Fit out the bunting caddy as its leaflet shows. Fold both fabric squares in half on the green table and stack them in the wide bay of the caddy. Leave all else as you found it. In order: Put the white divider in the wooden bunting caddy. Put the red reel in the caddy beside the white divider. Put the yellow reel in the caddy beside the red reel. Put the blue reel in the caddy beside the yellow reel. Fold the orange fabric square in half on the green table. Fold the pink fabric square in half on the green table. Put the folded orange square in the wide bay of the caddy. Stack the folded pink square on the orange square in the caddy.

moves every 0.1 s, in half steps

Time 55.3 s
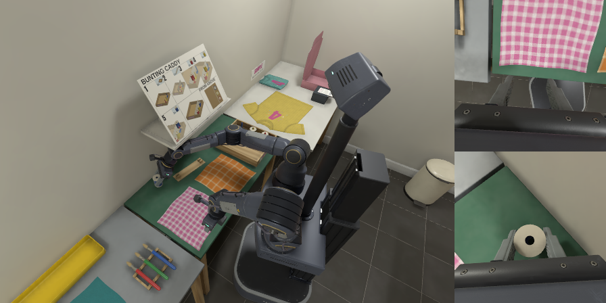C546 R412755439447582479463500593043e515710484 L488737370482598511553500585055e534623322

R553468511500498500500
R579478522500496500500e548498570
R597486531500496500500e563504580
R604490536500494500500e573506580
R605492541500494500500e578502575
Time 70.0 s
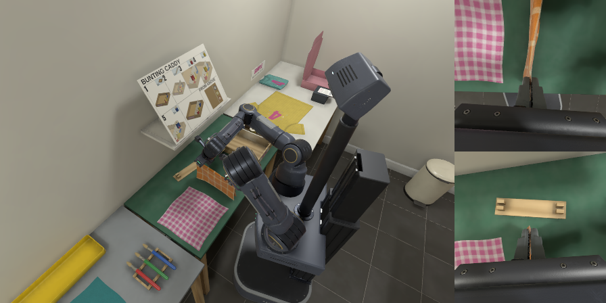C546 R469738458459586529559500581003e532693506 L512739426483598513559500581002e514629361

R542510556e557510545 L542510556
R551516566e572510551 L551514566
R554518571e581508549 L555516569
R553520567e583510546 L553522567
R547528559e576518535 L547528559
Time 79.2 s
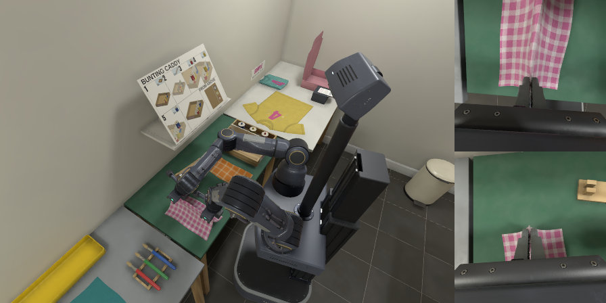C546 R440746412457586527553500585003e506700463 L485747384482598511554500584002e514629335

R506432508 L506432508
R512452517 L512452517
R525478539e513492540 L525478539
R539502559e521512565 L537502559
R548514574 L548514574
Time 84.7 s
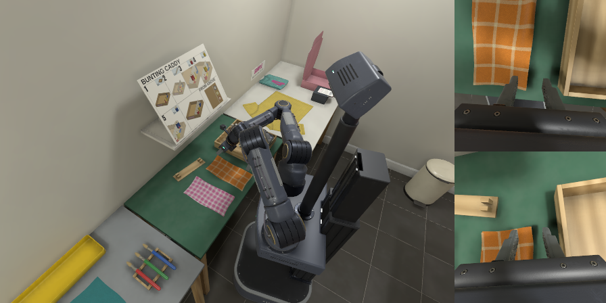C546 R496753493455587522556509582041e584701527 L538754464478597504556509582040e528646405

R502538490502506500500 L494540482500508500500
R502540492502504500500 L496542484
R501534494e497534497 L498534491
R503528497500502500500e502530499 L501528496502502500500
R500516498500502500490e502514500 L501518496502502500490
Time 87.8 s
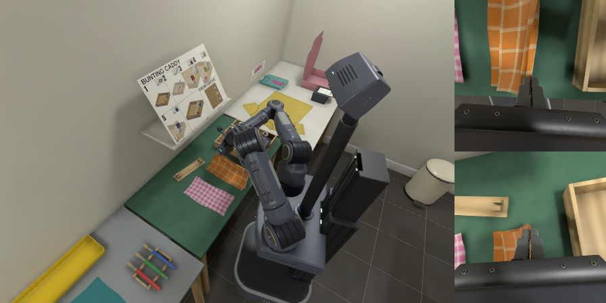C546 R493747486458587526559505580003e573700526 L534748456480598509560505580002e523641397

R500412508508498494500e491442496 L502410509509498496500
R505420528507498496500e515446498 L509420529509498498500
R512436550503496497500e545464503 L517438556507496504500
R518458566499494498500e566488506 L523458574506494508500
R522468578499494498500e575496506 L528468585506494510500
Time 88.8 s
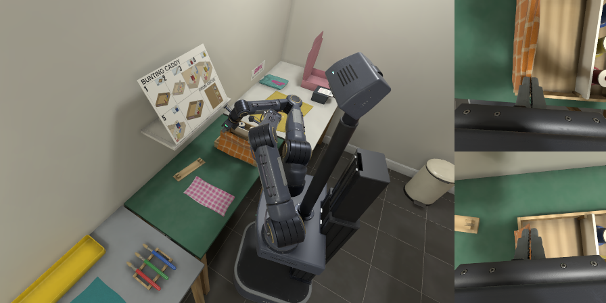C546 R502733517461588525555500584003e597692527 L544733489473595517554501584002e537647409

R527550548e544540497 L528554546502500500500
R528554544 L529556542
R527554540 L527554540
R528554536 L528556538
R526548535e535534490 L526550535
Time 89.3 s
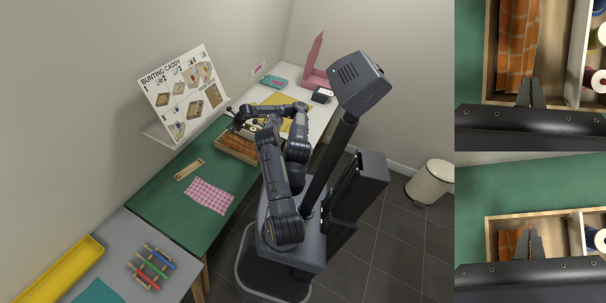C546 R509748529461588525554500584003e608701525 L552748501472595517554501584002e544660421

R525544533e529532491 L525546533
R521538530e529528491 L523540531
R520534528500500500517 L522536528500500500518
R516526520 L516528520
R511518513 L512518511
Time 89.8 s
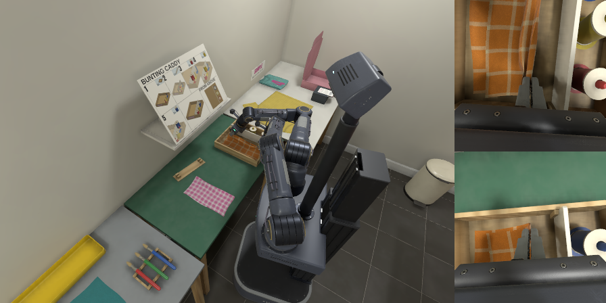C546 R514758537461589525554500584008e614707523 L557758509472595517555501584002e552675427

L505506503
R502500500 L502500499
hold
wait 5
R501496496
hold
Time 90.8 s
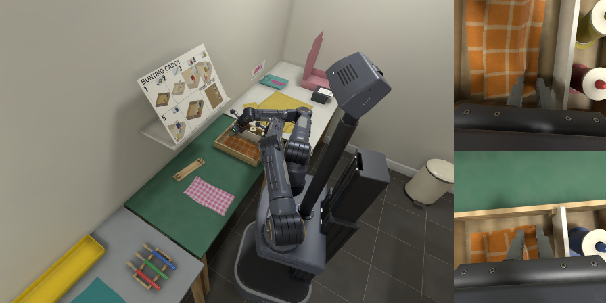C546 R514758537461589525555500584020e615708523 L557759509473595517555501584020e552676428

hold
hold
R505488503 L505488505
R508474508 L508474510
R507448506e508474500 L507450504
R500428494502500500520e501464502 L500430494502500500520
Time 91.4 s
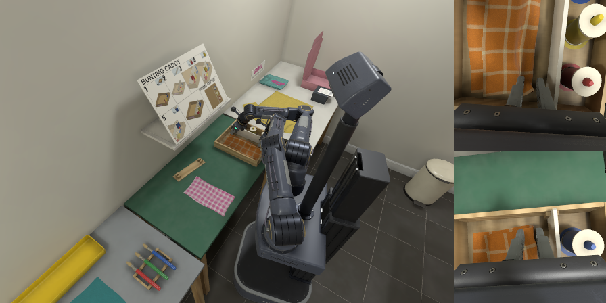C546 R515753538461588525555500584020e616704522 L558753511473595517555501584020e554676428

R490432475e488466505 L490430475
R480448456500500500500e480474507 L480446456500500500500
R469474435e464484512 L469474433
R462494414e451490515 L460496412
R458504403e438494516 L456504402
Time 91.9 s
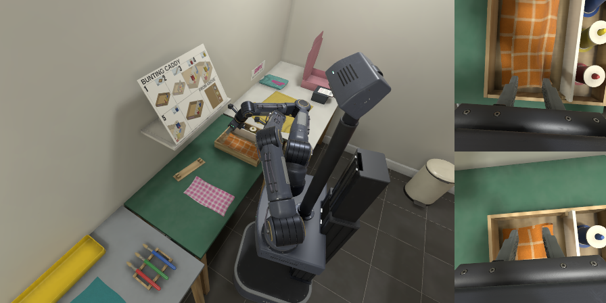C546 R509742525461588525555500584040e608698525 L552742497472594518555500584040e544657418

R455506398e424502516 L455506398
R455506400e415502512 L457506399e454446445
R453508400e403502507 L455510398
R452510402500500502500e403508502 L451512399496500499500
R450508405497498503500e397512493 L448510404494500499500
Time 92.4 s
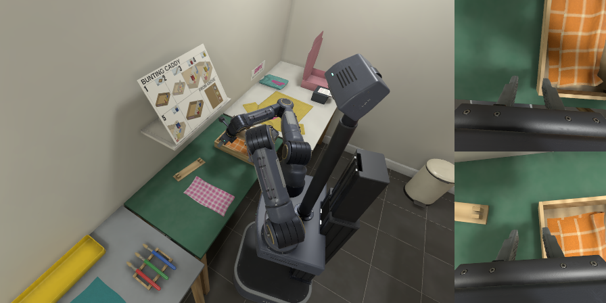C546 R496745499460588526555500584040e584698527 L539745471473595518555500584040e532642402

R445512406497498503500e394516488 L447514406493498496500
R445514408497500503500e396520480 L445516408490498498500
R443512407497500505500e398516472 L444514410490500498500
R445512408497500505500e400514465 L446514410493500496500
R444514410497498503500e402516457 L444514410493498496500
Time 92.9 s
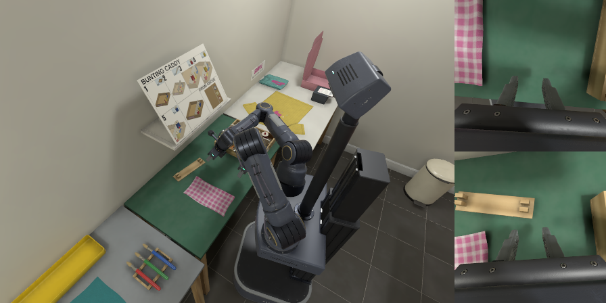C546 R481748474457587523554505584040e555702521 L524749446476596511554504584040e521636388

R446514410497498503500e409522452 L444514412492498498500
R452510422497500505500e425518454 L453512422492500498500
R461508435e440512460 L461510435494500499500
R471506450e453508466 L471508450496498499500
R480502464500498502500 L480504466496498499500
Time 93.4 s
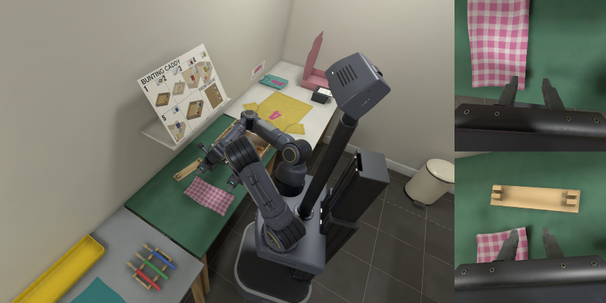C546 R469752454455587521554508584040e535706509 L512752427478597506554507584040e515634377

R489500479 L489502479
R493500486 L493500486
R498500493 L498500493
hold
hold
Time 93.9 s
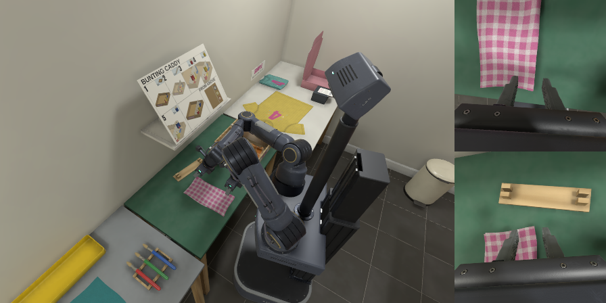C546 R467752451454586521553508584040e533706507 L510753424478597504553509584040e514634375

hold
R500498498
hold
hold
L502498500
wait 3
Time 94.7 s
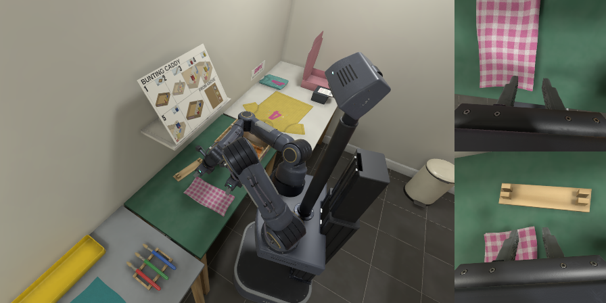C546 R466752451454586521553508584040e533706507 L510753424478597504553509584040e514634375

R507520498 L505520497
R509540498500502502500 L507540496500502500500
R508544500e508534502 L507544496
R506538500 L505538497
R502530499 L503532497
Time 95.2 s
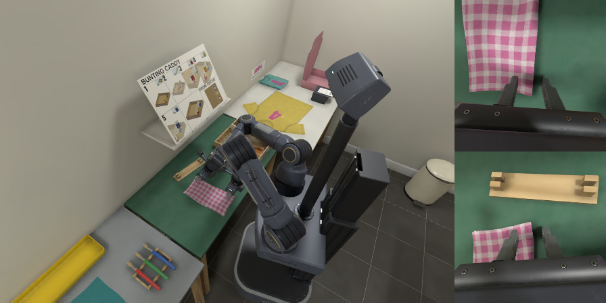C546 R468762451453586521554509584040e534712507 L511763424478598504554509584040e513637382

R500522498500500500490 L501522496500500500490
R497512495 L500512494
R496506491500500498480 L497506489500500500480
R491506485 L493506486
R492504484498498501490 L492506484498500501470
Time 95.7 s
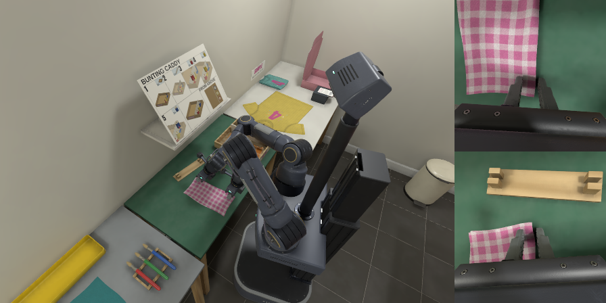C546 R467764450454586522554508584014e533712506 L511764423479598505554507584018e513638384

R490504483 L490506481
R491504485498500500494 L490504481498500501494
R491504485498500500494 L490504481498500501494
R495504486 L492504484
R497502489 L496504484
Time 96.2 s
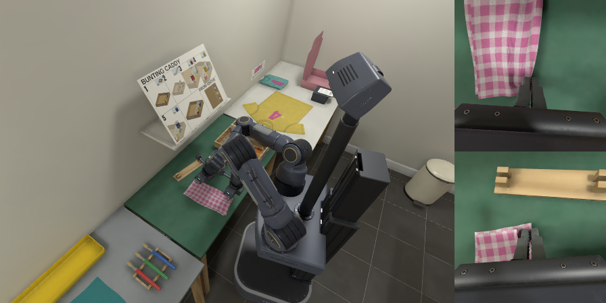C546 R466763448454586521554509584004e530713504 L508764421478597505555508583002e513638383

R496502493 L497502487
R497500495 L498500491
R499498496
R501494496 L499494496
R500490498 L501490496
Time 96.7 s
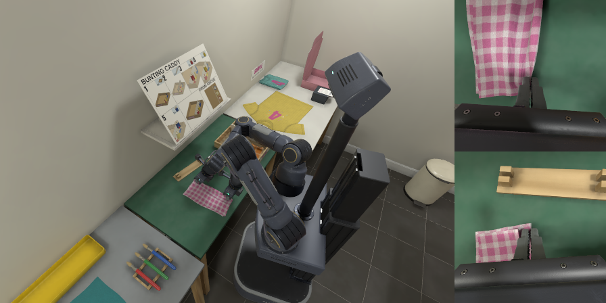C546 R465763447454586520554509584003e530712503 L508763420478597504554509583002e513637382

R500482500500500500495 L501484496
R502478500e500498500 L502480499
R502484499 L502484499
hold
hold
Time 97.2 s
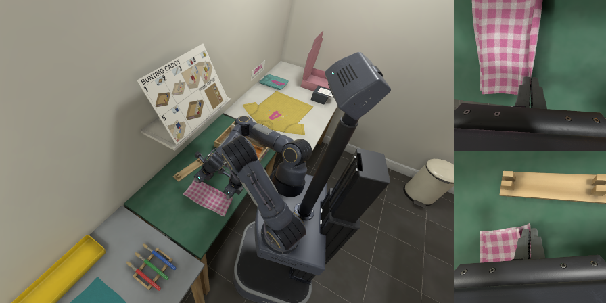C546 R465760447454586520554509584002e530712503 L508760420478597504554509583002e513635379

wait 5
R500500500
hold
hold
hold
R502470500502500500500 L500472498502500499500
R502440500505500497500 L500442498505500497500
R502416499507500496500e484450490 L502418499507498496500
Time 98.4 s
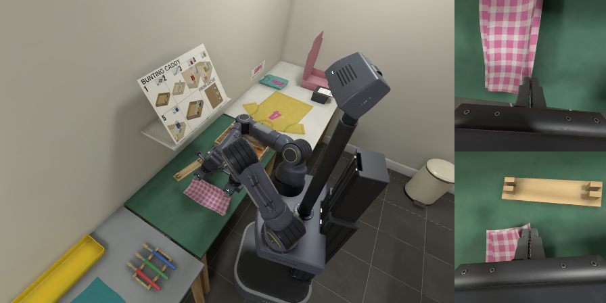C546 R465754448455587522554507584002e529707503 L508754420478597506554507584002e514632373

R503410503509500496500e485444492 L507410506508500494500
R515412524507500496500 L516412525507500496500
R525422548505500495500e534422527 L528422546506500500500
R538442571503500497500e561436546 L540442570505500503500
R548462586501502496500e580468559 L547462586507500506500
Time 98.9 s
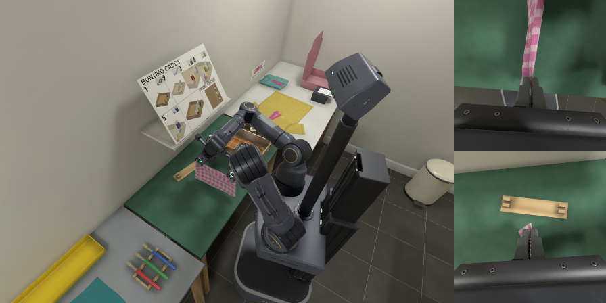C546 R470733457458587526554500584002e535690508 L513733429480597512554500584002e519626362

R551478593e592490562 L551476593504500507500
R552482596e601492558 L553480594504500507500
R552482596499500498500e603500550 L553482592504502507500
R552484596e603502540 L551482591505502505500
R551488593e603502532 L551486591505500505500
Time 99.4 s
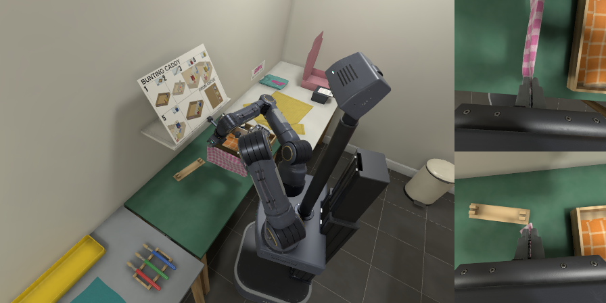C546 R484728483460588525554501584002e562688523 L527728455474595516555501584002e526630381

R548492588e601506525 L548492588
R548496588e598512518 L548496588
R546500588e592514511 L547500586
R542508581e583520506 L544508579
R539516576e574526502 L541516576
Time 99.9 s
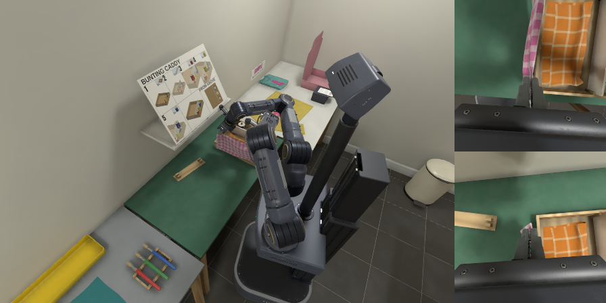C546 R496728507460588525554501584002e588692527 L539728479473595517554501584002e534639401

R535528566e562530499 L537530567
R532540560e556532498 L533542558e527554556
R530550553e553534495 L530550553e526560552
R530556547 L530556547
R529554542 L528554544
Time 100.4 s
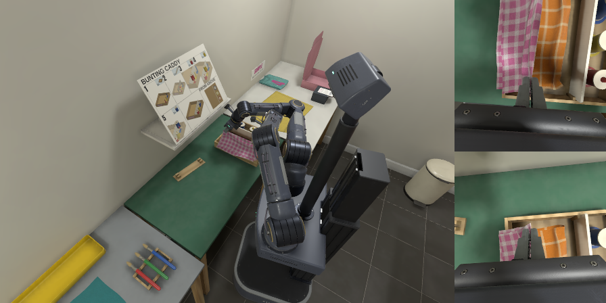C546 R505739523460588525554501584002e603700526 L548739495473595517554501584002e542654416

R529554540e540538489 L527556540
R528550538e536540488 L526554537
R524546535 L525548533
R521540532 L523542531
R522538528500500500518 L520538528502500500518
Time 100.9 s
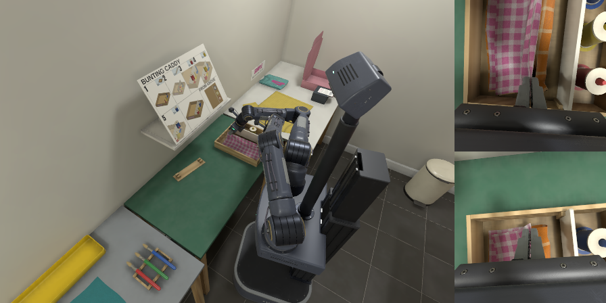C546 R512753533460588525554501584002e613709523 L555753506473595517554501584002e550669425

R517528521 L516528520
R509516513 L509518513
R505506505 L505508505
hold
hold
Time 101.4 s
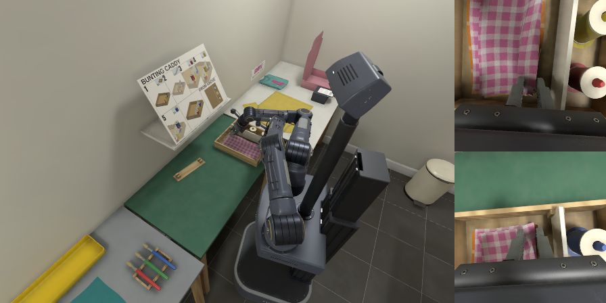C546 R514758537460588525554501584020e616711522 L557758509473595517554500584020e553676428

hold
L499498498
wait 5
R499496498
hold
hold
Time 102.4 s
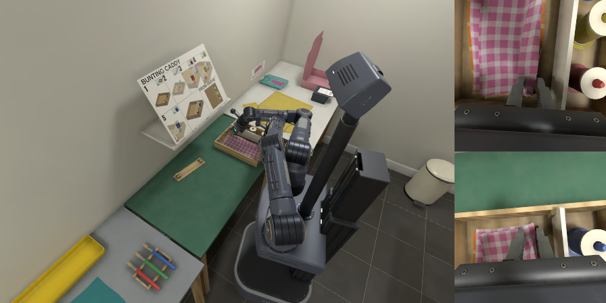C546 R514757537460588525554501584020e615711522 L557758509473595518554500584020e553675428

hold
R505488503 L505488503
R508474508e504492499 L508474508
R507452504e504478501 L507452504
R500434494500500500540e495466505 L499434496500500500540
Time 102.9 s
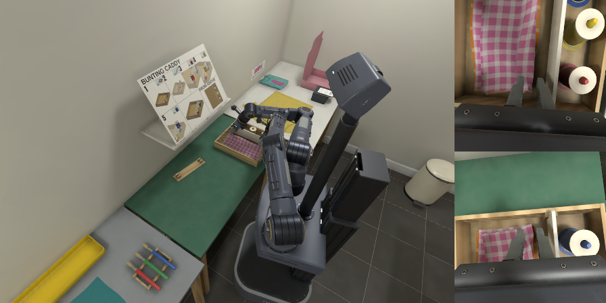C546 R515750538460588525554501584020e616708522 L558750511473595518554500584020e554675427

R489430479500500498540e485462509 L487430478500500500540
R477440461500500500540e468464511 L475440459500500500540
R461454441500500500540e455470516 L462452439500500500540
R452466426500500500540e440480516 L455468425500500500540
R453474424502500500540e439482514 L453476424500500500533
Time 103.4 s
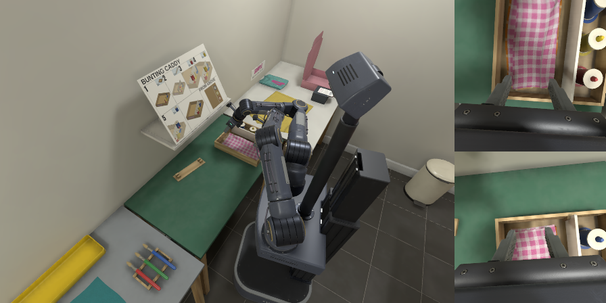C546 R506737525460588525554500584056e606699525 L549738497473594518555500584069e544656418

R459480432500500500532e442482510 L457480432
R467484444e445490507 L465484444
R472484454500500500500 L472486454
R483492469 L483494469
R489492479 L489492479
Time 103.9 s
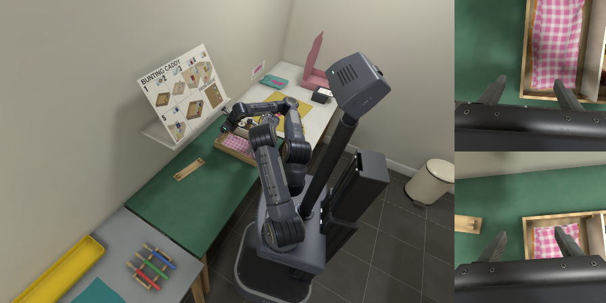C546 R498734513461588526555500584080e593695527 L541734485473595518555500584080e536645407

hold
R499498496 L499498496
R500498498
hold
hold
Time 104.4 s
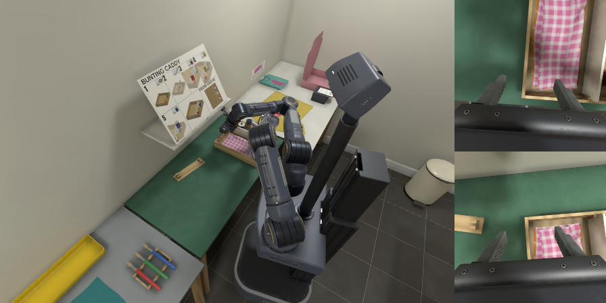C546 R498734512461588525555500584080e592695527 L541734484473595518555500584080e536644406

hold
hold
hold
hold
hold
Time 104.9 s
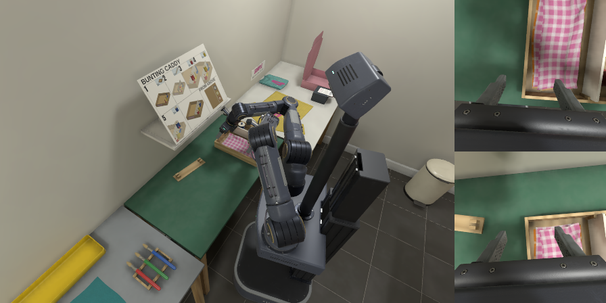C546 R498734512461588525554500584080e592695527 L541734484473595518555500584080e536644406

done
